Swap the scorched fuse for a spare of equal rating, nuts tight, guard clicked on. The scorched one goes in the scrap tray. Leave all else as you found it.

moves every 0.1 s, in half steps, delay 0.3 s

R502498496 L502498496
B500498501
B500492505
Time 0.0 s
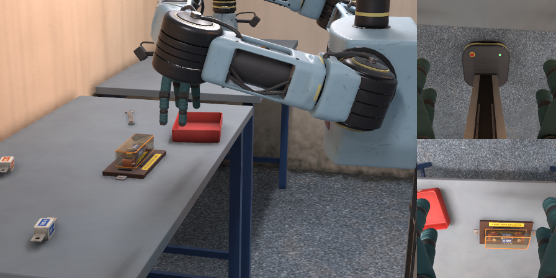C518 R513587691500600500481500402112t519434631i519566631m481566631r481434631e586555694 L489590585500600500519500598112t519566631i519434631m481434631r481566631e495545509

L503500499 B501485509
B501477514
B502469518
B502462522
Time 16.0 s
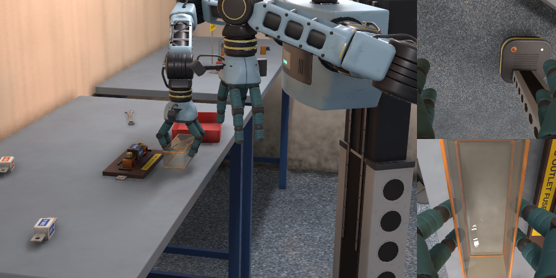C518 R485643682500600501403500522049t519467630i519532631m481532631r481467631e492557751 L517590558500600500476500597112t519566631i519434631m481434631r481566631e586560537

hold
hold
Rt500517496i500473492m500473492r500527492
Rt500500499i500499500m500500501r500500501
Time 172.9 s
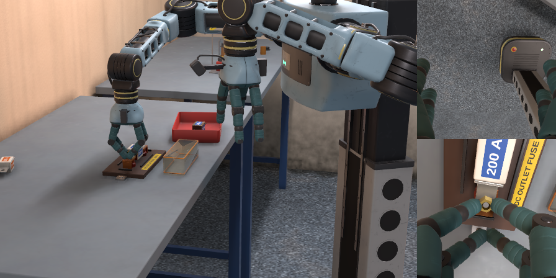C518 R451640668501600500599499484008t518488630i519512631m481506629r481494628e485563734 L517590558500600500476500597112t519566631i519434631m481434631r481566631e586560538

R494498517500610500500e502496505
R498498513500562500500
hold
hold
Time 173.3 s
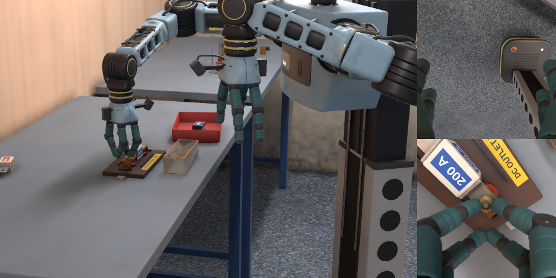C518 R448640671500600500551500414008t518488630i519512631m481505629r481494628e485563735 L517590558500600500476500597112t519566631i519434631m481434631r481566631e586560538

hold
hold
R502498501500498500500t500505498i500492497m500495498r500505498
R502498501500490500500t500499500i500499500m500499500r500499500
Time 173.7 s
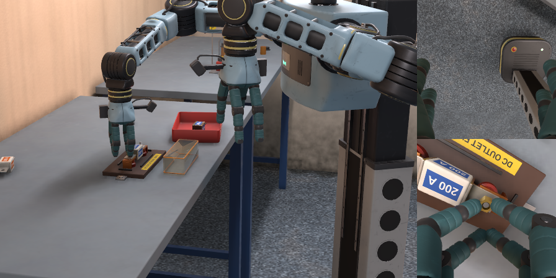C518 R448640672500600500526500404008t518488630i519512631m481505629r481494628e485562735 L517590558500600500476500597112t519566631i519434631m481434631r481566631e586560538

R504498496500458500500t500498500i500502500m500502500r500498500
R509498491500418500500t500497500i500503500m500503500r500497500
R513500487500382500500e498504490
R518500487500358500500e499500493
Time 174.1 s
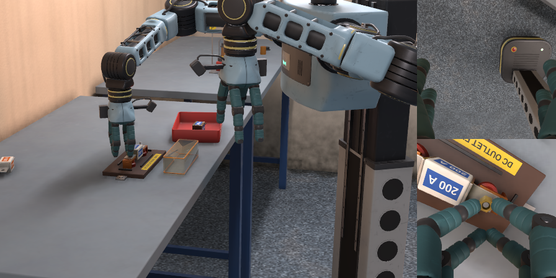C518 R448640672500600500529500404010t518486630i519513631m481506629r481492629e485562735 L517590559500600500476500597112t519566631i519434631m481434631r481566631e586560538

R522500488500348500500t500501500e498502495
R525498490500342500500e500504500
R527498496498340499500t500501500i500501500m500505501r500497501e502504505
R526498502498340499500e504498511
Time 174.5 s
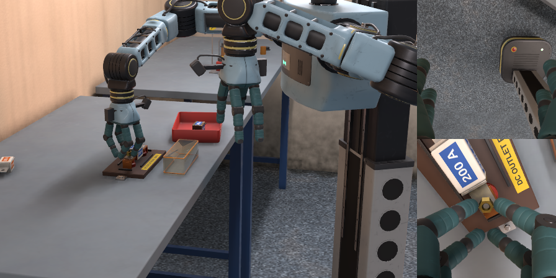C518 R450640669500600500581500441015t518484630i519515631m481509629r481490629e485563734 L517590559500600500476500597112t519566631i519434631m481434631r481566631e586560538

R525500508498340499500e504500515
R523500512499348502500e504498515
R517498511499390502500e503500513
R510498507500438500500
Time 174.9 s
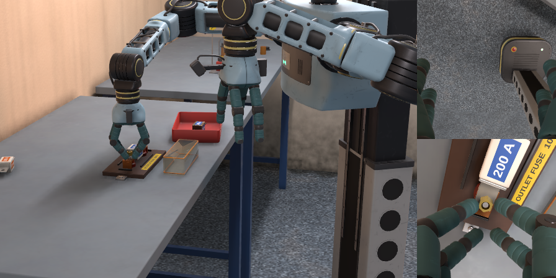C518 R453640669501600500597500525015t518485630i519516631m481512630r481488630e485563735 L517590559500600500476500597112t519566631i519434631m481434631r481566631e586560538

hold
hold
R501500503
hold
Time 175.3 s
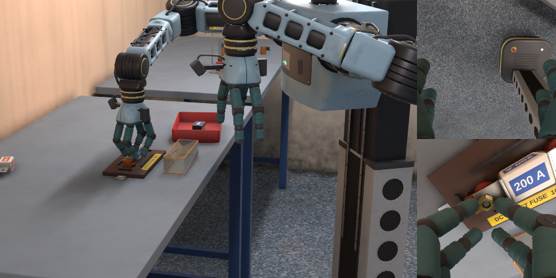C518 R456640670500600500567500574015t518485630i519516631m481513630r481488630e485563737 L517590559500600500476500597112t519566631i519434631m481434631r481566631e586560538

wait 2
Rt500503501i500495500m500498501r500502501
R503500504499502502500
R501500503499508502500t500504501i500495500m500497501
R499500502500520500500t500502499i500497498m500498499r500501499
R495500497500548500500t500506497i500491496m500492497r500507497
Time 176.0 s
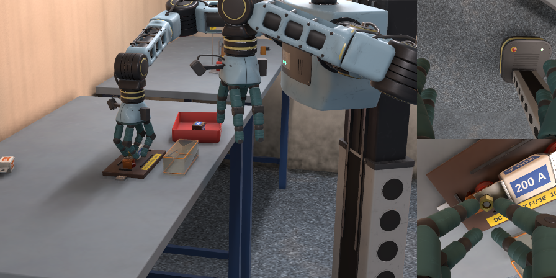C518 R456640670501600500566500575012t518486631i519514631m481513630r481488630e485563737 L517590558500600500476500597112t519566631i519434631m481434631r481566631e586560538

R491500495500578500500t500510495i500485493m500487494r500512494
R485500495500610500500i500485493m500488494r500512494e497502483
R479498496500634500500t501511495i500484493m500490495r500510495e498496486
R478498500500650500500r500510496e496498482
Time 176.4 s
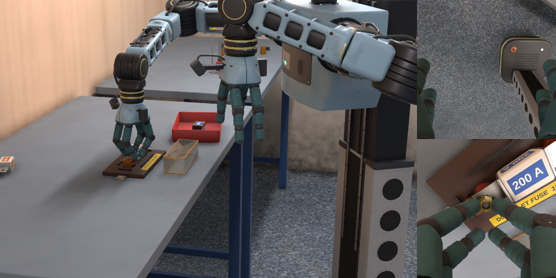C518 R455640669500600500577500564009t518487631i519512631m481508629r481492629e485563737 L517590558500600500476500597112t519566631i519434631m481434631r481566631e586560538

R476498503500656500500t501510496e497500487
R477498511500660500500t500510496e500498496
R479498514500660500500e499502497
R483498521500660500500e501496503
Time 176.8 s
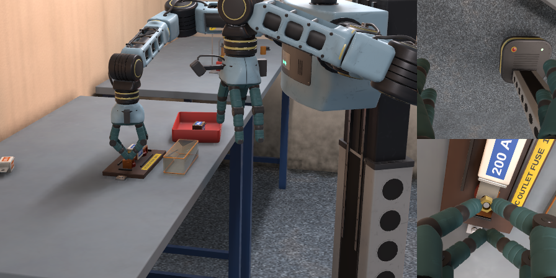C518 R452640668500600500600500496008t519488630i519512631m481506628r481494628e485563735 L517590558500600500476500597112t519566631i519434631m481434631r481566631e586560538

R486498522500652500500
R493498519500610500500
R498498513500562500500
hold
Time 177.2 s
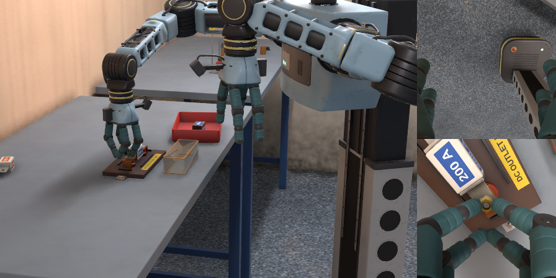C518 R448640670501600500560499420008t518488630i519512631m481506629r481494629e485563734 L517590558500600500476500597112t519566631i519434631m481434631r481566631e586560538

hold
hold
hold
Rt500505498i500491497m500495498r500505498
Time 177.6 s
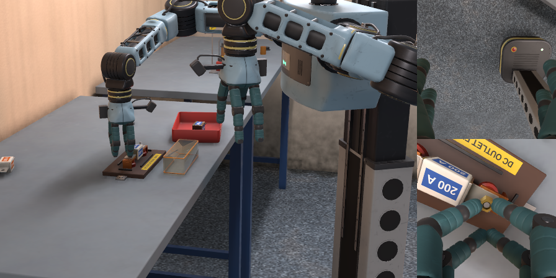C518 R447640672500600499527499404008t518488630i519512631m481506629r481494629e485562735 L517590558500600500476500597112t519566631i519434631m481434631r481566631e586560538

R502498501502490501500t500499500i500499500m500499500r500499500
R504498496502458501500t500498500i500502500m500502500r500498500
R508500488500418500500t500497500i500503500m500503500r500497500
R513500487500382500500e498504490
R517500484500358500500e498502490
R522498488499346502500e498500495
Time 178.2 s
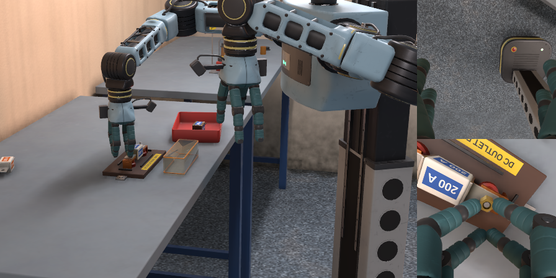C518 R448640672500600500532500405011t518487631i519514631m481507629r481492629e485562735 L517590559500600500476500597112t519566631i519434631m481434631r481566631e586560538

R525498490500342500500
R526498497500342500500m500504501r500496501
R528500503500340500500t500499500m500506501r500494501e504498506
R527500509500340500500m500506502r500494502
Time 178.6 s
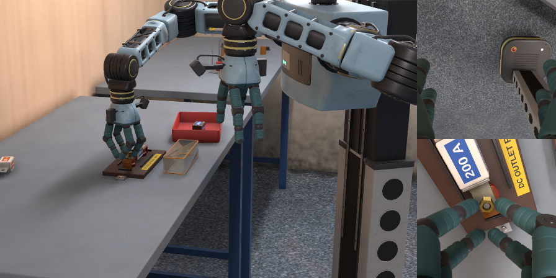C518 R450640669500600500587500450015t518485630i519516631m481509629r481491629e485563734 L517590559500600500476500597112t519566631i519434631m481434631r481566631e586560538

R523500512500348500500
R517500511500390500500m500503501r500497501
R510498507500438500500
Ri500501500
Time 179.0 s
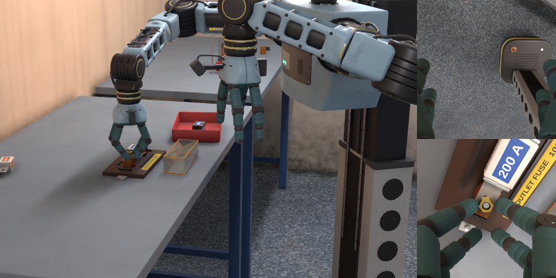C518 R454640669500600500593500536016t518484630i519516631m481514630r481486630e485563735 L517590558500600500476500597112t519566631i519434631m481434631r481566631e586560538

hold
hold
Ri500502500
Rt500504501i500496500m500495500r500505500
